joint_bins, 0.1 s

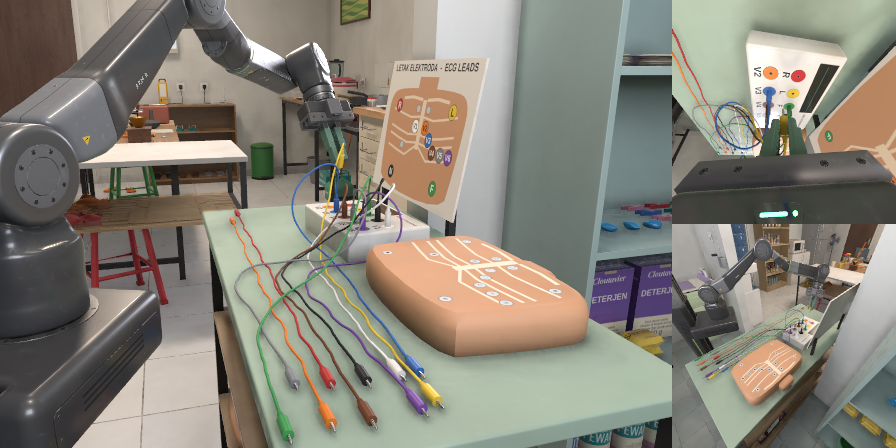R joints 17 64 39 -26 95 125, 633 -338 166, -41 -34 -85, 64 -77 0, 11. Torso joints 445. Camera -551 -450 342, 96 9 -26, 10 -100 0

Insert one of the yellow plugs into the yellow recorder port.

129 133 130 119 124 130 0 128
